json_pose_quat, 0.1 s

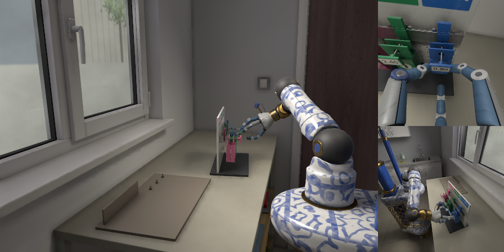R 404 -543 994, 85 13 -51, -8 -93 -37, 49, tips 0 -31 147, 25 16 147, -32 18 146. Base. Camera 174 983 1351, 32 -92 -21, -95 -33 -2
{"arm": {"position": [0.404, -0.543, 0.994], "rotation": [0.144, -0.861, 0.125, -0.471], "gripper": 0.049, "thumb": [0.000, -0.031, 0.147], "index": [0.025, 0.016, 0.147], "middle": [-0.032, 0.018, 0.146]}, "base": [0.000, 0.000, 0.000]}

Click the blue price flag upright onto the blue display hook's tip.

{"arm": {"position": [0.405, -0.543, 0.994], "gripper": 0.034, "thumb": [0.000, -0.022, 0.145], "index": [0.015, 0.004, 0.142]}}
